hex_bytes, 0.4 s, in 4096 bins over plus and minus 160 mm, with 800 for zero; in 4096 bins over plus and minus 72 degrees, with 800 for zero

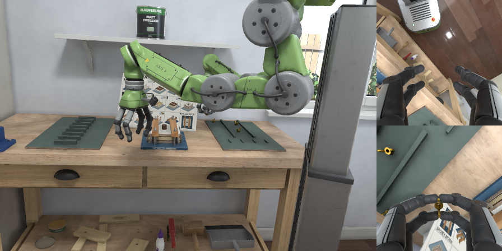R 114 341 1451, 0 100 1, -63 1 -78, 0, tips 19 -8 129, 18 7 130, -18 7 130, -18 -8 130. L -162 299 931, 0 100 1, -56 1 -83, 60, tips 18 38 147, 18 -38 147, -18 -38 146, -18 38 146. Base. Camera 1323, 2 27 96, 100 -6 0

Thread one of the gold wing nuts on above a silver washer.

4C9C716A7800800800FFF8008008008008008008008008008008008007F57FE804800800800862800800800800800800800800800800800800800800800
